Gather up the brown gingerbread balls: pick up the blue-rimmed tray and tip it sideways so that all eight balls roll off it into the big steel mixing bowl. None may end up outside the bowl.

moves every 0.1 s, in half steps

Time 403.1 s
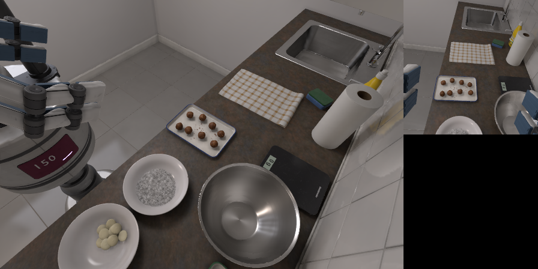C554 R462543305557550565572508431120e383483327

R500500500500500500460
R505510510493498499460
R511524527484496499460
R519536545473492497460
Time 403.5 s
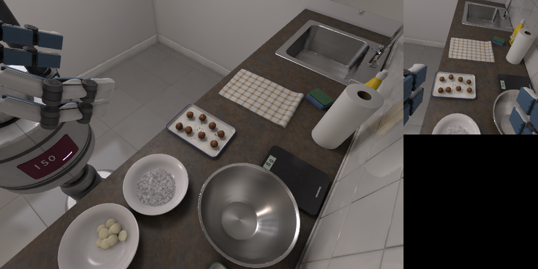C554 R464546308556554563573503432106e383483329

R523542554466490496460
R525548556460488496460
R523550554460488499460
R523554554459488500460
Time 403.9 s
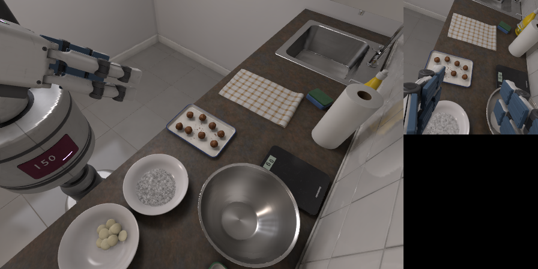C554 R468555318553567552579485440068e380481337

R523558554458488502462
R522562553458490502500
R522564553459490503500
R523570552459490500500
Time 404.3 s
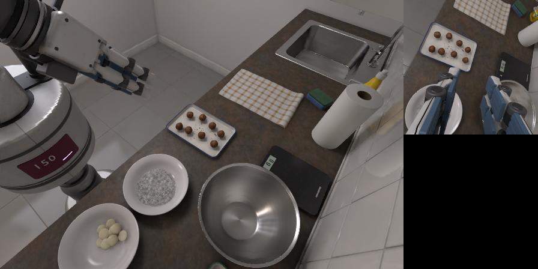C554 R473567329548580534583470452035e378480343

R525574553459490500500
R524576550460488496500
R523576552459488494500
R523578549461486491500
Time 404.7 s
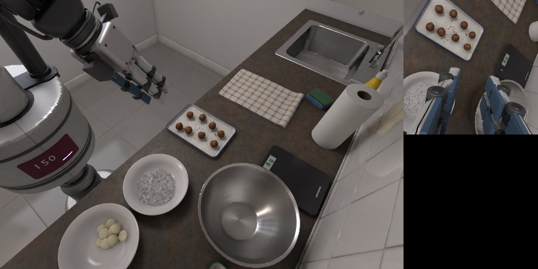C554 R478582339549586515585457469035e380480345

R523580549463484490500
R520584543463480490500
R520586540466478490500
R518586533467476491500
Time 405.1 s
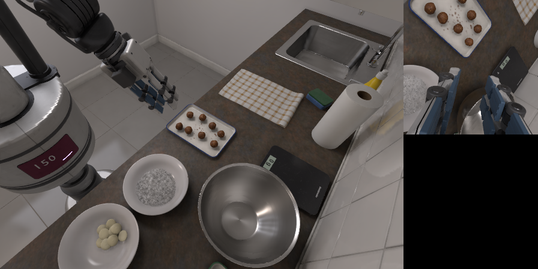C554 R482598347554584501584446493035e391482347

R518588528471472493500
R518590519476468497500
R520594516482464499500
R523596511487462502500
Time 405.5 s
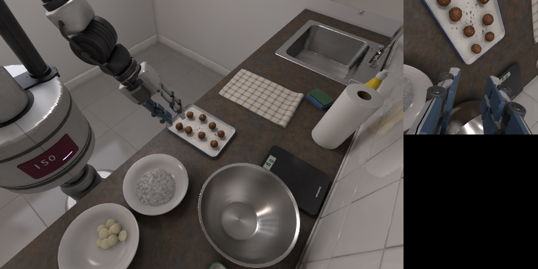C554 R486616351556583500581445520035e409489350

R526592508493460504500
R524584503497458506500
R520574502500458508500
R517566499502458510500
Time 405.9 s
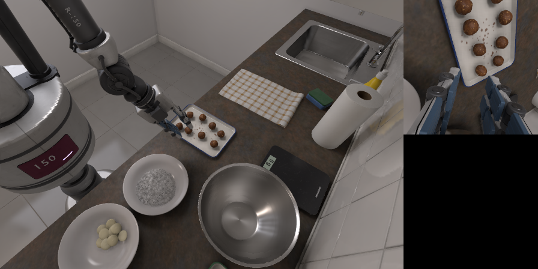C554 R490632353551585514574449543035e425500346

R517558499502460510500
R515552498502460510500
R513548498500460511500
R513544495502460513500
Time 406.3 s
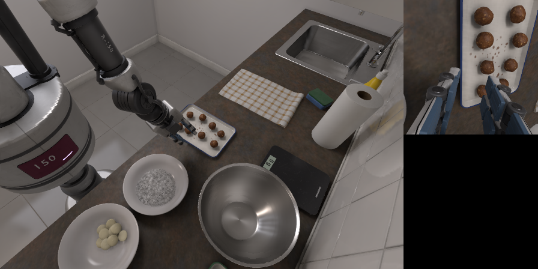C554 R493642352539588527564453561035e435509340

R511540497502462513500
R508534497500468511500
R504526498499474510500
R503516500499484507500
